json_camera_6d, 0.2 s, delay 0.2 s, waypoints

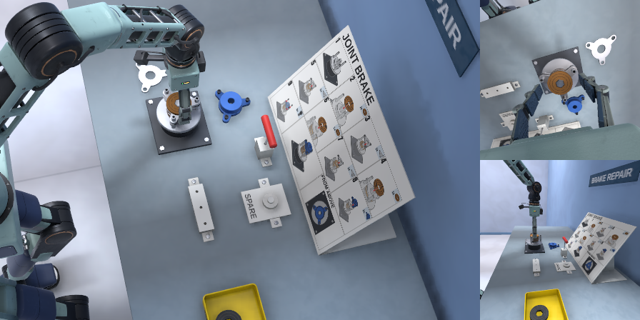R -138 -137 1667, -9 42 90, -25 -89 39, 89. Base. Camera 2384, 9 -43 -90
{"arm": {"position": [-0.138, -0.137, 1.667], "rotation": [-0.965, 0.187, -0.186, -0.247, -0.887, 0.390], "gripper": 0.089}, "base": [0.000, 0.000, 0.000]}

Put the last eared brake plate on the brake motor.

{"arm": {"position": [-0.138, -0.139, 1.662], "rotation": [-0.965, 0.188, -0.186, -0.248, -0.887, 0.391], "gripper": 0.095}, "base": [0.000, 0.000, 0.000]}
